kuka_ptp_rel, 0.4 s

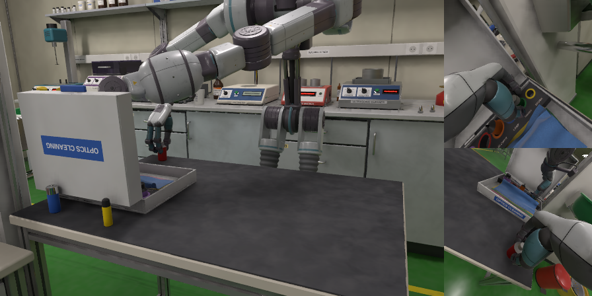R joints -20 66 -4 131 21 -52 53, 417 -376 51, 1 0 -100, 100 -1 1, 26, tips 21 33 153, 30 80 154, 6 79 154. L joints 78 -24 -88 26 45 -45 44, 806 -387 64, 1 -1 -100, -94 35 -1, 33, tips 21 -31 153, 30 -85 154, 6 -85 155. Torso joints 551. Base. Camera 1510 387 377, -88 -41 -25, -42 91 -3

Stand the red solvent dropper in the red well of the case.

R: PTP_REL {A1 0.05, A2 -0.02, A3 -0.05, A4 0.02, A5 -0.02, A6 -0.06, A7 0.00}
R: GRIP(11.4)
L: PTP_REL {A1 0.66, A2 1.19, A3 0.24, A4 2.78, A5 -0.37, A6 -1.54, A7 1.01}
